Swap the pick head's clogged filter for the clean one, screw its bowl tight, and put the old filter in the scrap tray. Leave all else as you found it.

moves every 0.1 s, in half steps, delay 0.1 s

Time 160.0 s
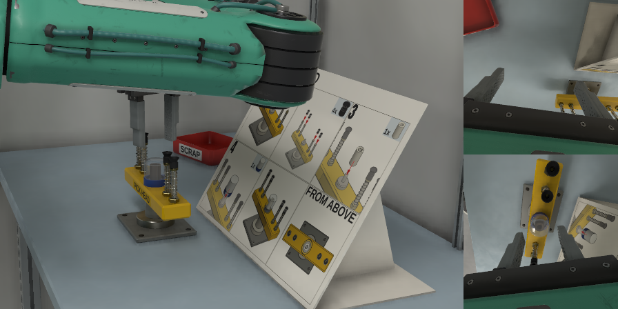C516 R469585547500600500573501568052e511535465 L486568601500600500530500405110e408527648

R498550495501498498500
R499534497
R499518497
hold
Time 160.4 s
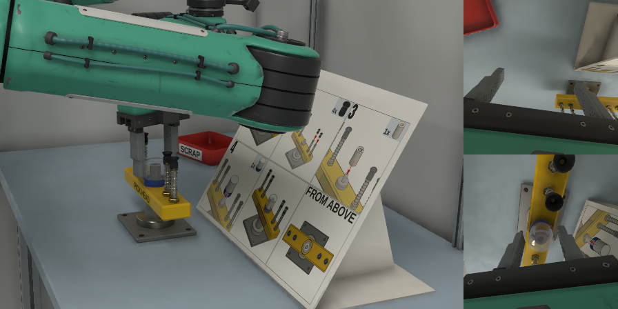C516 R469595547500600500572500569052e510540464 L486568601500600500530500405110e408527648

R499498497
R499496497502500501460
R499498497500500500460
R499498497500500500460
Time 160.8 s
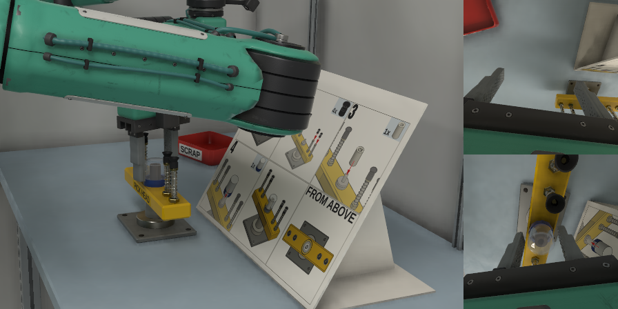C516 R469595547500600500572500569036e510540464 L486568601500600500530500405110e408527648

R499498497500500500490
R499498497500500500490
R499498497500500500490
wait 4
R499498497500472500500
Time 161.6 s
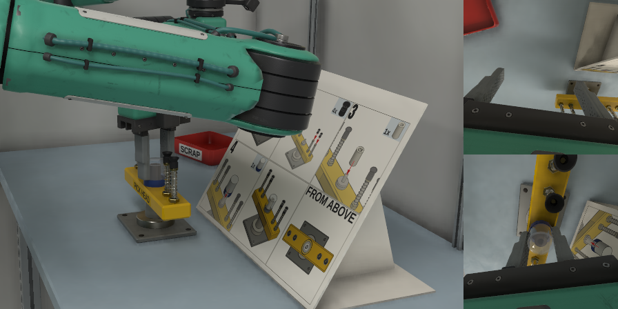C516 R469595547500600500572500569035e510540464 L486568601500600500530500405110e408527648

R499498497500442500500e501482503
R499498497500414500500
R499498497500396500500 L499498497
R499498497498388499500
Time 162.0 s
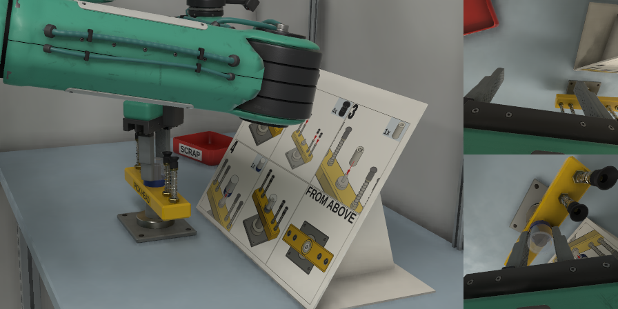C516 R469595547500600500524500597035e511537464 L486568601500600500530500405110e408526648

R499498497498386499500e502478505
R498498499498388499500
R498498499498388499500
R498496499498388499500e500482506
